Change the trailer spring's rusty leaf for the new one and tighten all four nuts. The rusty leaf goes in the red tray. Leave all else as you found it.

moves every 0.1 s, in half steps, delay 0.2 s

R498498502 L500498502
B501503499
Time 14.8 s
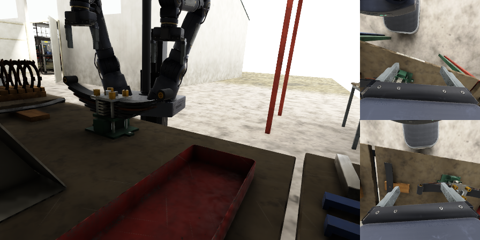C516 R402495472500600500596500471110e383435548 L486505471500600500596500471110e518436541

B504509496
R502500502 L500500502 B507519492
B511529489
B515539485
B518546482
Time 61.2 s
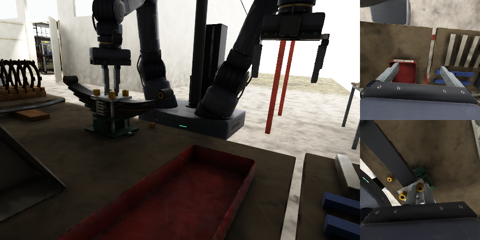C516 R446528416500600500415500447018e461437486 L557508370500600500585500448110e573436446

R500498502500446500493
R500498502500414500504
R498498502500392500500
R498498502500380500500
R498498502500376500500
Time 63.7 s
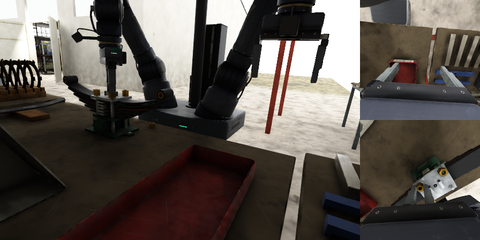C516 R446528416500600500444500583018e430444489 L556508370500600500585500448110e573436446

R502498502500458498509
R502498502500484498500
hold
hold
hold
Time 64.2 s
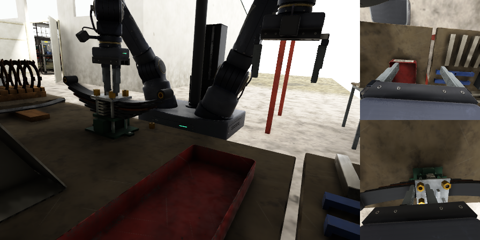C516 R446527416500600500413500549027e426446489 L557508370500600500585500448110e573436446

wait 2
R499500504500526500500
R499502504500554500500
R501500504500588500500
R500500502500608500500
R500498502500620500500
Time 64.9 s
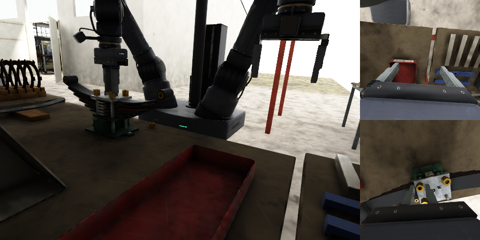C516 R446528416500600500428500569027e427446489 L557508370500600500585500448110e573436446

R500498502500620500500
R500498502500624502500
R498498502500624500500
R498498502500626500500
R498500502500624500500
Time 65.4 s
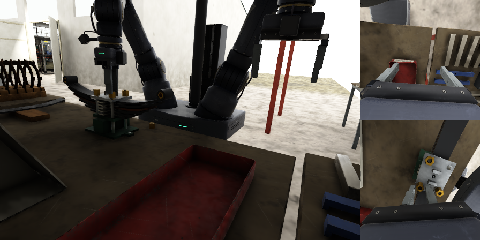C516 R446528416500600500524500597027e433443489 L557508370500600500585500448110e573436446

R500500502500620500500
R500498502500624500500
R501498504500624500500
R500498502500622500500
R500500502500622500500
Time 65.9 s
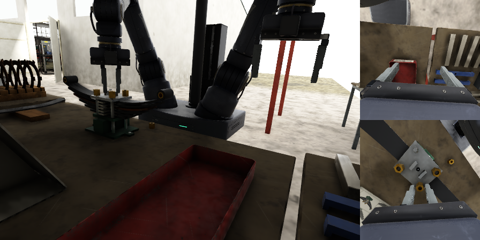C516 R446528416500600500597500523027e440440489 L557508370500600500585500448110e573436446

R500500502500622500500
R500500502500622500500
R498498502500624500500
R498498502500622500500
R501498504500624500500
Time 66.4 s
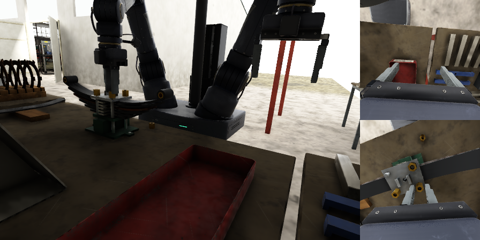C516 R446528416500600500566500425027e447438488 L557508370500600500585500448110e573436446

R501498504500622500500
R498498502500624500500
R498500502500622500500
R500500502498618500485
R500498502498602502500
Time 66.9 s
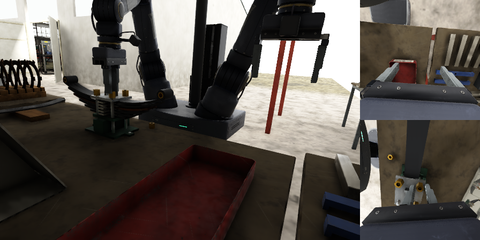C516 R446528416501600500464500407027e454437487 L557508370500600500585500448110e573436446

R498498502500574500500
R498500502500540500500
R499500504500510500500
R499500504500476500500
R499500504500448500500
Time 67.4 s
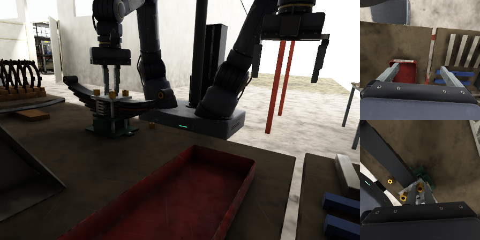C516 R446528416500600499414500449018e461437487 L557508370500600500585500448110e573436446

R499500504500416500493
R499500504500392500504
R498500502500380500500
R498500502500376500500
R498500502500378500500
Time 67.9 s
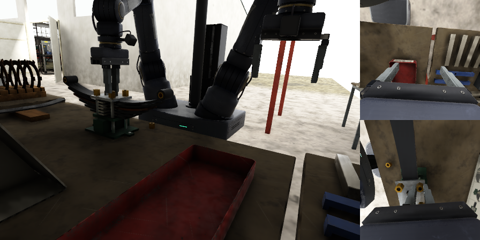C516 R447528416500600499462500407018e456437488 L557508370500600500585500448110e573436446

R498500502500376500500
R498500502500374500500
R498500500500378500500
R498500500500378500500
R498500500498378500500
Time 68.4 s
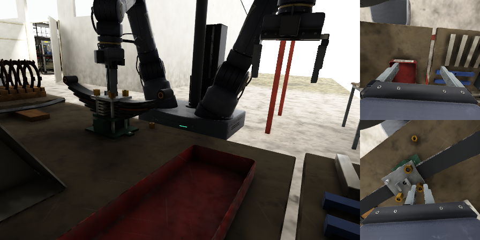C516 R447528417500600500565500424018e447438489 L557508370500600500585500448110e573436446

R500500500498376500500
R500500500498376500500
R500500500500378500500
R500500500500376500500
R502500500500378500500
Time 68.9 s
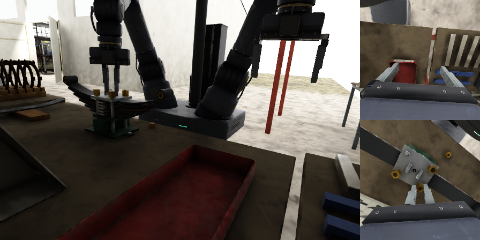C516 R446528417500600500598500522018e440440489 L556508370500600500585500448110e573436446

R502500500500376500500e481506497
R502500500500378498500
R502500500500376498500
R502500502500378498500
R502500502500378500500
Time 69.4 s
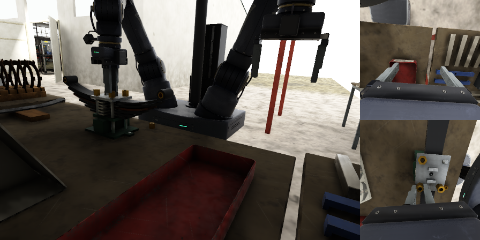C516 R446528416500600500526500597018e434442489 L556508370500600500585500448110e573436446

R502500502500378500500
R502500502500382498500
R502500502500398498500
R503500504500426498510
R503500504500458500509
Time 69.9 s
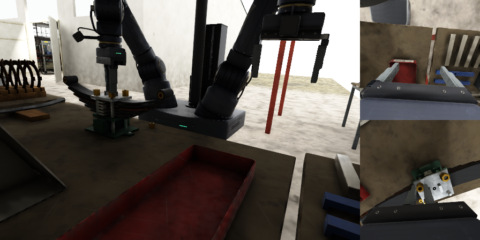C516 R446528416500600500429500570018e428445489 L557508370500600500585500448110e573436446

R503498504500484500500
hold
hold
hold
hold
hold
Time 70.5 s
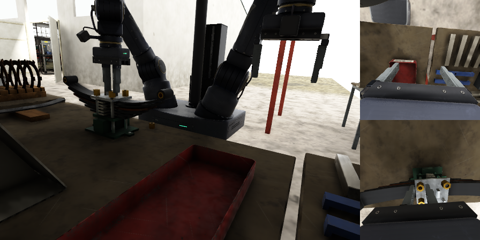C516 R446527416500600500413500549027e426446489 L557508370500600500585500448110e573436446

R498502502500526500500
R498504502500554500500
R500502502500588500500
R500498502500608500500
R500498502500620500500
R498498502498622500500
